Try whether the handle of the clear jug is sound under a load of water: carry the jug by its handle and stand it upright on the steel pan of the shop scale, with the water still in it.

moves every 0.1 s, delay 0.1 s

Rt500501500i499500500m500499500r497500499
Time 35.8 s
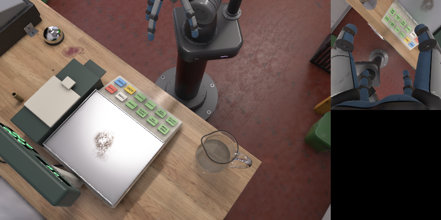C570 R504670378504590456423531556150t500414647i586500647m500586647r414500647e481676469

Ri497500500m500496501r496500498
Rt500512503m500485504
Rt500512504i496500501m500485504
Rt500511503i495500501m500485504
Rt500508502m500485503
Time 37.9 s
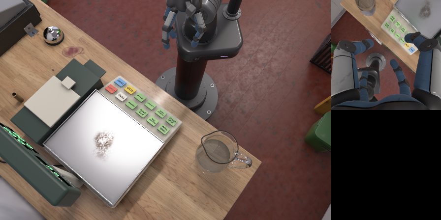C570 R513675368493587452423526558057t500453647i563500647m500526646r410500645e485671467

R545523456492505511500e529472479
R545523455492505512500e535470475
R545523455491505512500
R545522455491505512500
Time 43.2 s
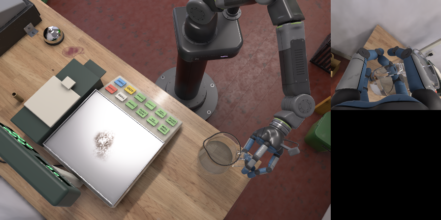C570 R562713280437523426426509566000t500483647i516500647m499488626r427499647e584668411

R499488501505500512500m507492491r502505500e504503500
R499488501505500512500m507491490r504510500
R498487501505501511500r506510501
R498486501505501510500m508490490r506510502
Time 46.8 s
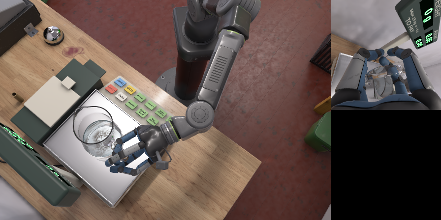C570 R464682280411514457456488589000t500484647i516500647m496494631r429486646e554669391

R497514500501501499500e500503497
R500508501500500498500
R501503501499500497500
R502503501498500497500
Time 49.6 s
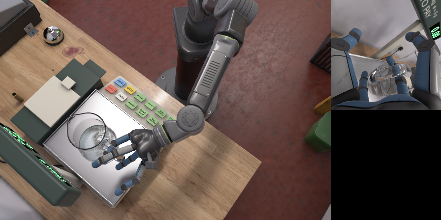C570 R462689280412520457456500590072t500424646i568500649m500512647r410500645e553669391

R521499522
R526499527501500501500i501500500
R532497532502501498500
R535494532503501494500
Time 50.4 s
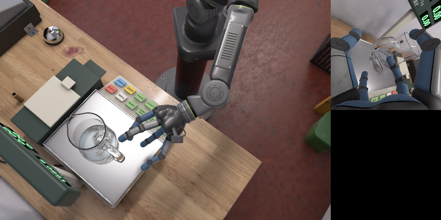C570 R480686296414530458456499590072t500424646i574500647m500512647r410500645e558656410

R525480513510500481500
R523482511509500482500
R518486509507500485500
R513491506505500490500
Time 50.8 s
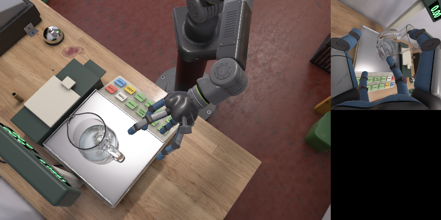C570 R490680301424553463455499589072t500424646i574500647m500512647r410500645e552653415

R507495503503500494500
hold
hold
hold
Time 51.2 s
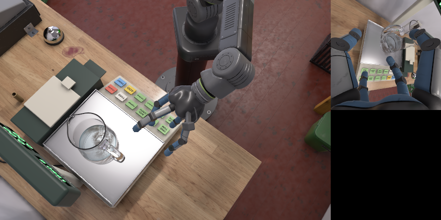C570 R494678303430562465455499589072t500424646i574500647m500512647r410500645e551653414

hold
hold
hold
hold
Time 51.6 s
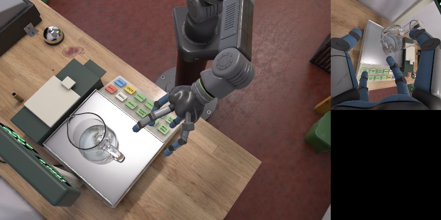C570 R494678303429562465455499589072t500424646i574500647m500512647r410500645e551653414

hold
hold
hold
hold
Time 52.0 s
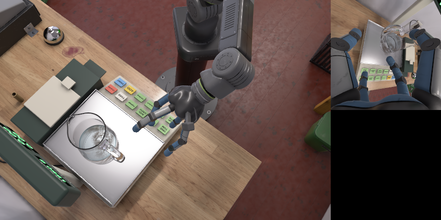C570 R494678303429562465455499589072t500424646i574500647m500512647r410500645e551653414

done
